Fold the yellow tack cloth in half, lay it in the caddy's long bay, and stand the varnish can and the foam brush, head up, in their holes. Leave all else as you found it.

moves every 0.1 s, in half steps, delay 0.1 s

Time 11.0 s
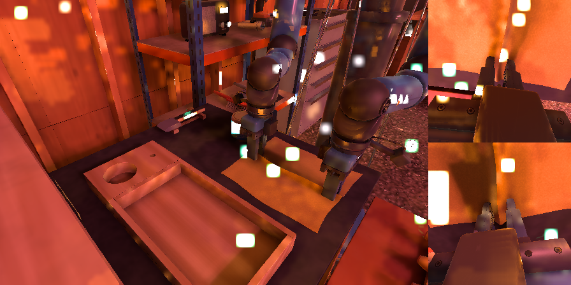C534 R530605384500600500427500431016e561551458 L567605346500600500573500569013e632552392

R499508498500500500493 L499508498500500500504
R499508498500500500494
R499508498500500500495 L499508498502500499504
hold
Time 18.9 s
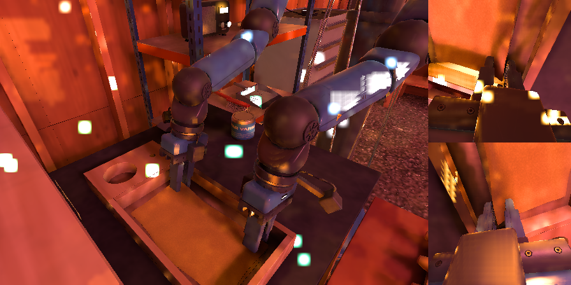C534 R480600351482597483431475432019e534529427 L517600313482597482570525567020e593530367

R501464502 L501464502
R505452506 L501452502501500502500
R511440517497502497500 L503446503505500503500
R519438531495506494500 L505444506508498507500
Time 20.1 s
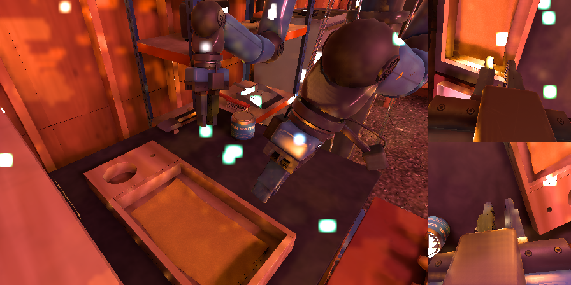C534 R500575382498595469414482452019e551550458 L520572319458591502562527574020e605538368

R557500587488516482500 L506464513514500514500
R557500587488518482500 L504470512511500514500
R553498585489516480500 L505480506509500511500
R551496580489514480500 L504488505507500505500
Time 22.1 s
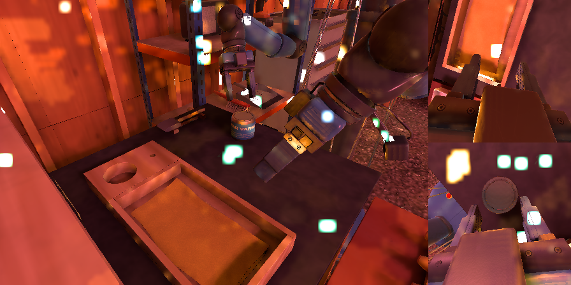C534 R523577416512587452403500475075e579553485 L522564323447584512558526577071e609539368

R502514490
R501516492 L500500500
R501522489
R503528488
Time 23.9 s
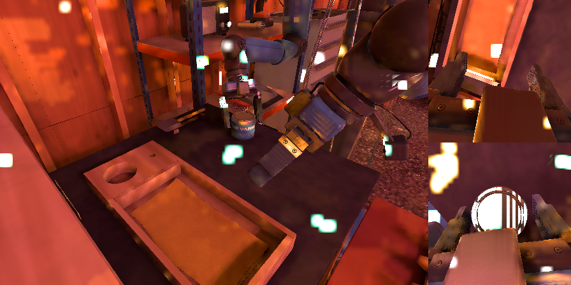C534 R525595409512587452403500476082e580553487 L522564323447584512558526577094e608539368

R500498500500500500460
R498498501500500500490
R500498500500500500490
R500494500500500500490
R500486500
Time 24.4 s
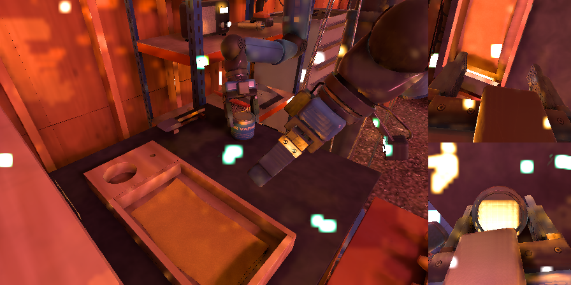C534 R525594410512587453403500475073e580553487 L522564323447584512558526577094e608539368

R497474500
R496460498
R487448490498502501500
R471444480498504501500
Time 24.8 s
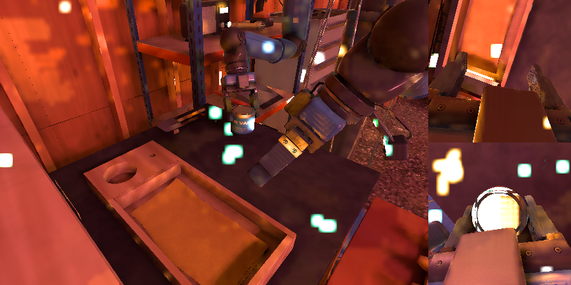C534 R522585408511587452403500477073e577553485 L522564323447584512558526577094e608539368

R455450469500508500500
R439464459500516500500
R428478452499524498490
R420488449499530498490
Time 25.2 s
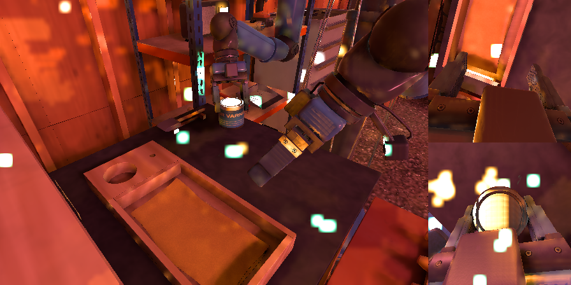C534 R508578398505587451400500491071e566554476 L522564323447584512558526577094e608539368

R419496447500534500490
R419498447500536500500
R416496447498536501500
R416496447500536503500
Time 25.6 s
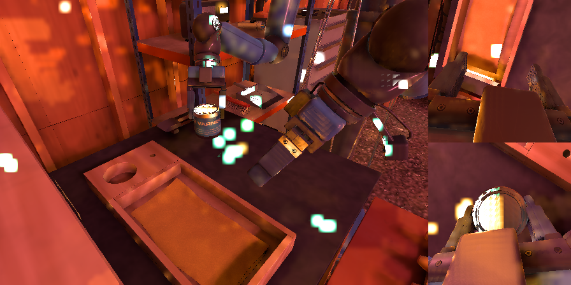C534 R492578388493587451401501514071e554552466 L522564323447584512558526577094e608539368

R417498448500536503500
R417498448498536501500
R419496450500536500500
R419496450500536500500
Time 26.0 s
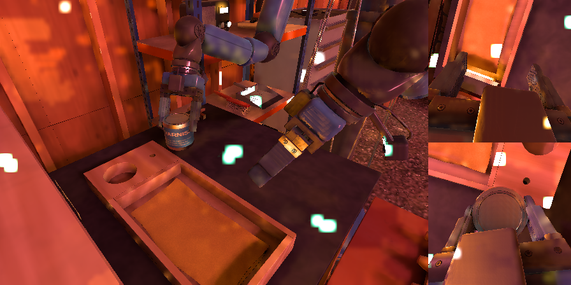C534 R474578376480587455409500541071e543546455 L522564323447584512558526577094e608539368

R419498450498536501500
R419498450498536501500
R421498453500532503500
R429500457501528502500
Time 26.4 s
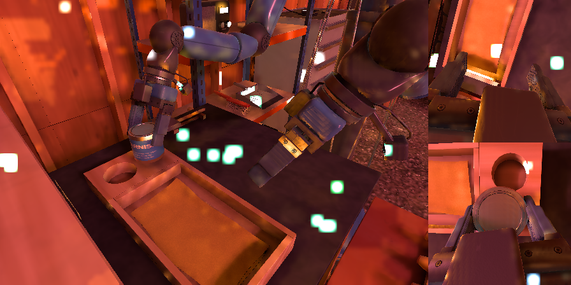C534 R455578365469587462422500563071e531537442 L522564323447584512558526577094e608539368

R442504462500520500500
R453508471498512501500
R469508481498506501500
R482504491
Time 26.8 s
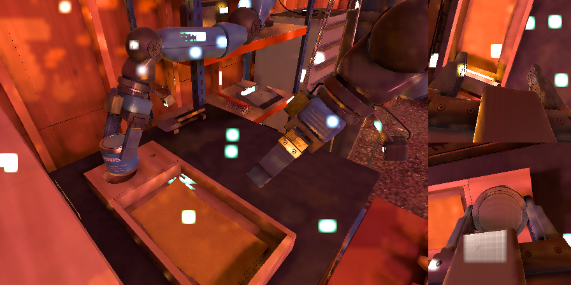C534 R445581358465587465430500571071e523527434 L522564322447584512558526577094e608539368

R492502496
hold
hold
hold
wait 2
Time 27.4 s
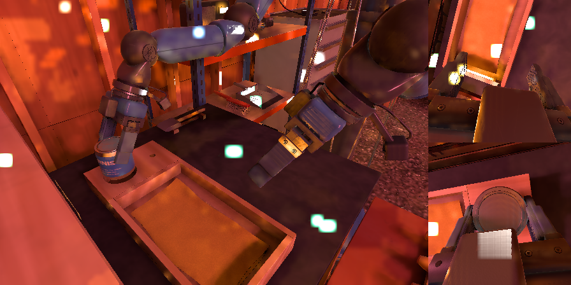C534 R444581357465587465430500571071e522526433 L522564323447584512558526577094e608539368

R500500500
R500502500
R503504500
R503506500
R501508502
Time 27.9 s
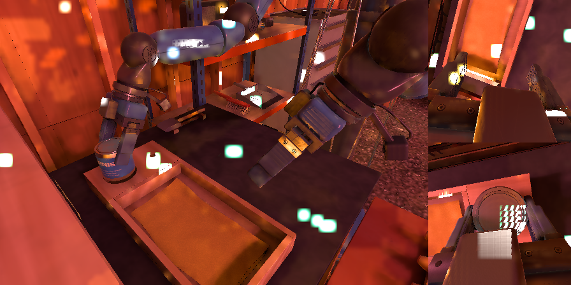C534 R444582357465587465430500571071e522526433 L522564323447584512558526577094e608539368

R500508500
R500508500
R500508500
R501508502
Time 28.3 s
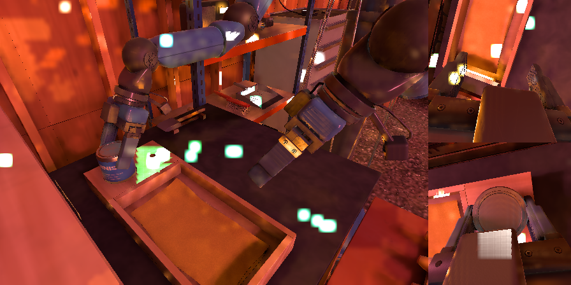C534 R444585357465587465430500571071e522525433 L522564323447584512558526577094e608539368

R501508502
R501508502
R501508502
R501508502
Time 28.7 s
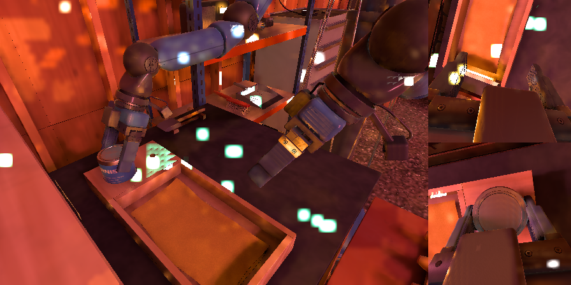C534 R444588357465587465430500571071e521525433 L522564323447584512558526577094e608539368

R500508500
R502508499
R503508500
R501508502
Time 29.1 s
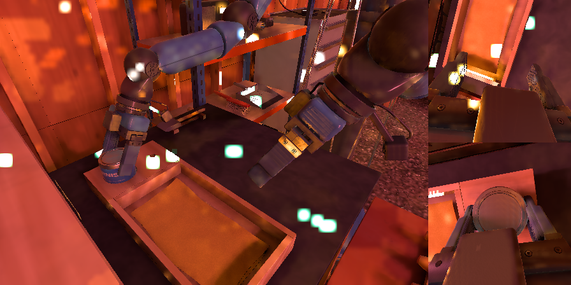C534 R444590357465587465430500571071e521524432 L522564323447584512558526577094e608539368

R501508502
R501508502
R501512502
R501518502
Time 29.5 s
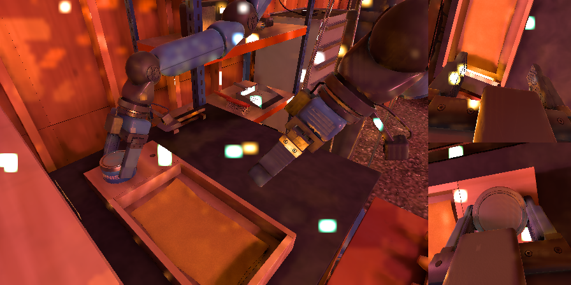C534 R444591357464586465430500571071e521524432 L522564323447584512558526577094e608539368

R500500500500500500500
hold
hold
hold
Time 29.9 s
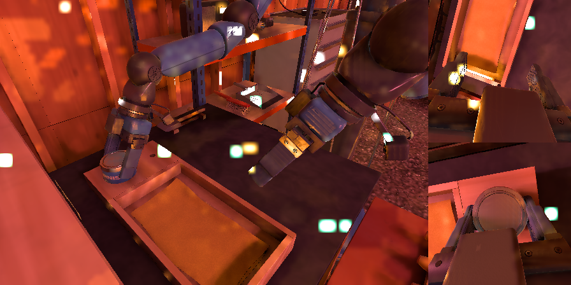C534 R444591357464586465430499571071e521524432 L522564323447584512558526577094e608539368

hold
hold
R501500502500502497523
hold
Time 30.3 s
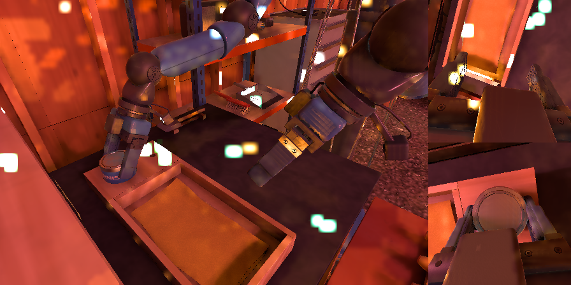C534 R444591357464586465430499571071e521524432 L522564323447584512558526577094e608539368

hold
hold
hold
hold
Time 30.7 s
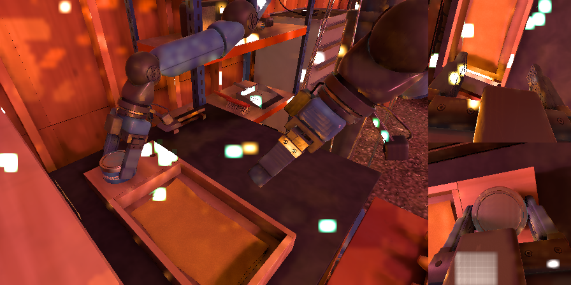C534 R444591357464587465430500572089e521524432 L522564323447584512558526577094e608539368

hold
R501492502
R507484505
R512472511
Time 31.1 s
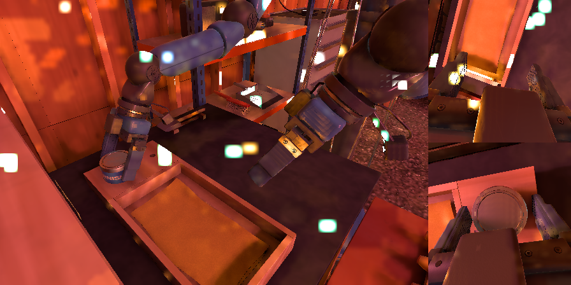C534 R444590357464587465430500572094e522525433 L522564323447584512558526577094e608539368

R515464519502500499500
R520462538505500496500
R528468557508500494500
R533482576511502491500
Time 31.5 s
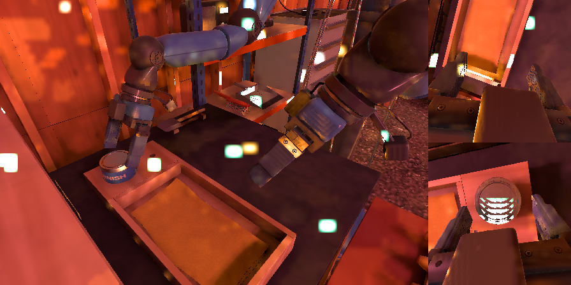C534 R449582365467589468430499572094e527533439 L522564323447584512558526577094e608539368

R535494592514502489500
R537502601516502487500
R538504605517502486500
R540504607519502485500
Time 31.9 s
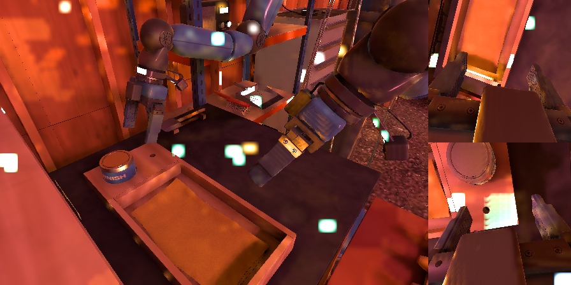C534 R457581387474594479431498572094e533541449 L522564323447584512558526577094e608539368

R538504605517504486500
R540504604517504486500
R540506604519502485500
R537514604517502486500
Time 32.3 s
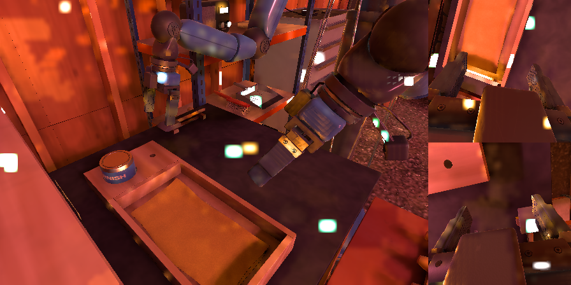C534 R465582407482598490432496573094e539546458 L522564323447584512558526577094e608539368

R535520598517502486500
R532522587516502487500
R528520573512502490500
R520516553509502492500
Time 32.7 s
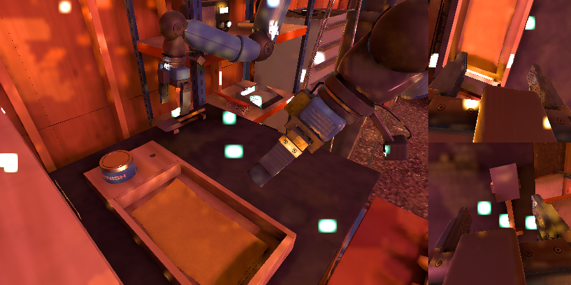C534 R473586429492600502433494574094e545549465 L522564323447584512558526577094e608539368

R513510533506502495500
R505504516
R501502504502500499500
hold
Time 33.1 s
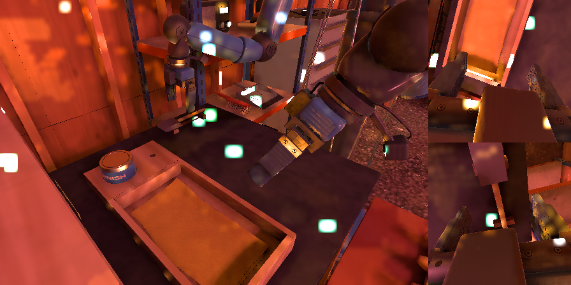C534 R475588433495600504433493574094e546550467 L522564323447584512558526577094e608539368

R500500500
R500500500500500500460
R501504502500500497460
R501510502502500493460
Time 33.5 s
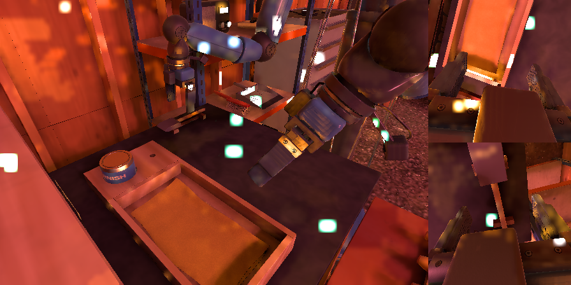C534 R475588433496600505433494574092e546550466 L522564323447584512558526577094e608539368

R504522502506500488460
R504532502509500482460
R504538502511498481472
R504540502509498482500
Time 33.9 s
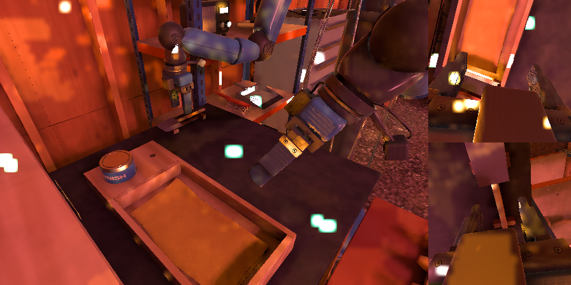C534 R475595434508599511432497573052e541548464 L522564323447584512558526577094e608539368

R504536502507500487500
R501530502505500491500
R503520500502500493500
R501512502
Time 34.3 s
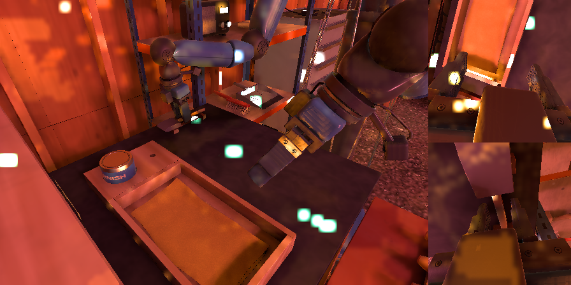C534 R476601434516598515432500573034e537546462 L522564323447584512558526577094e608539368

hold
hold
hold
R502500499500500500466
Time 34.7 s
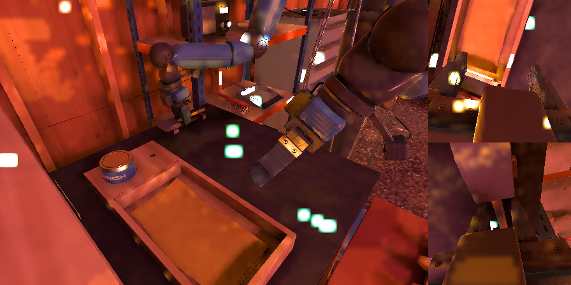C534 R476602434516598515432500573034e537546462 L522564323447584512558526577094e608539368

hold
hold
hold
hold
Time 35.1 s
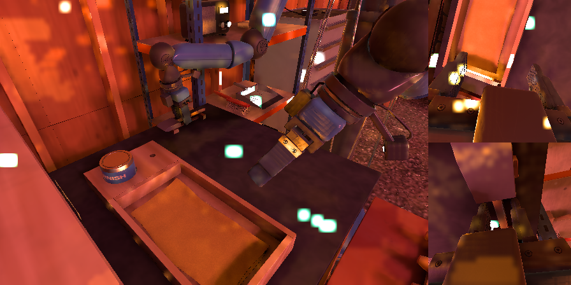C534 R476603434516598515432500573019e537546462 L522564323447584512558526577094e608539368

hold
hold
hold
R498496501500500503500
R498490501498500504500
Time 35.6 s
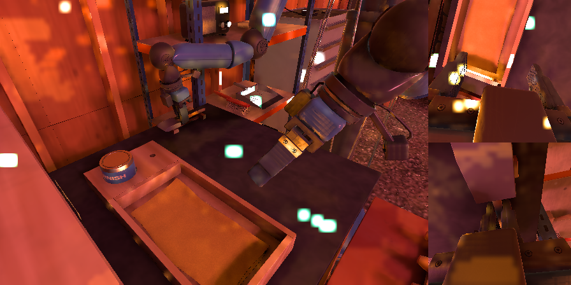C534 R476602434515598515432500573011e538547462 L522564323447584512558526577094e608539368

R499480498496500508500
R497468497493500513500
R495458494489500519500
R490450485488502523500
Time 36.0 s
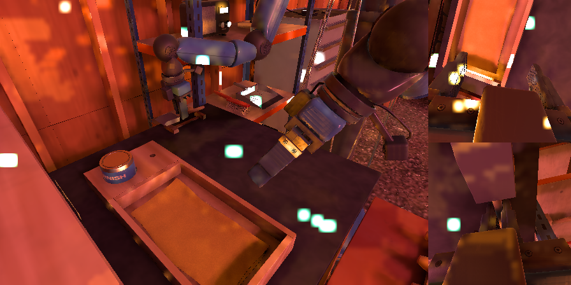C534 R475596433506599509432497573011e542548465 L522564323447584512558526577094e608539368

R487450472484502525500
R486452460483502527500
R482454453480504526500
R480452447479504528500
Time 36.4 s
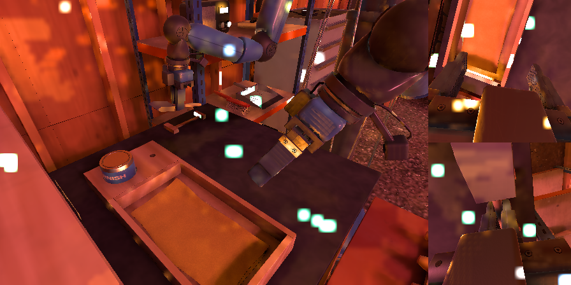C534 R472585425486599496435493576011e546550466 L522564323447584512558526577094e608539368

R481454444479504528500
R481456444479504528500
R482460445479502528500
R485466446479502528500
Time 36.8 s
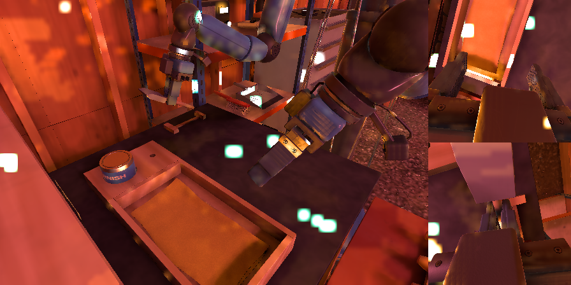C534 R468575413465592481438492578011e549551465 L522564323447584512558526577094e608539368

R485470446479504528500
R486476447479504528500
R486478447479504528500
R486478450479504528500
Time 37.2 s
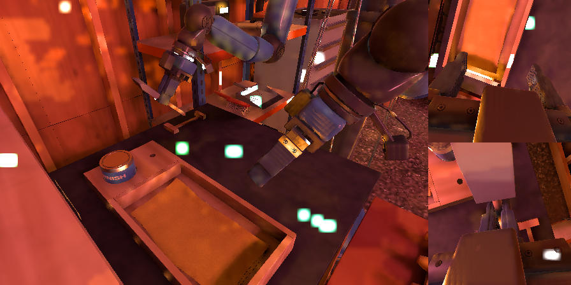C534 R464569400446579469443493582011e554551466 L522564323447584512558526577094e608539368

R488480450479504528500
R488484450479504528500
R488488450479504528500
R491492451477504529500
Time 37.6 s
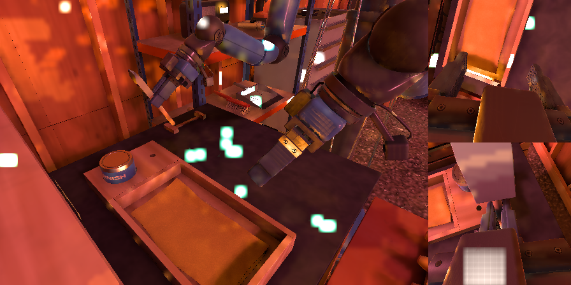C534 R461566389431560460447495584011e557552467 L522564323447584512558526577094e608539368

R494494451480504529500
R494496454480504529500
R494498454479502528500
R495502458482502525500
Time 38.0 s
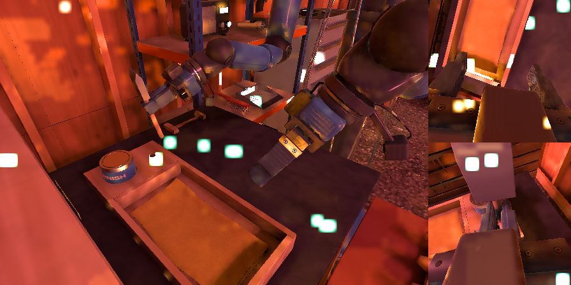C534 R460565379419536454450498587011e559552466 L522564323447584512558526577094e608539368

R495504465485502520500
R498508476488502514500
R500512484492500509500
R501512494
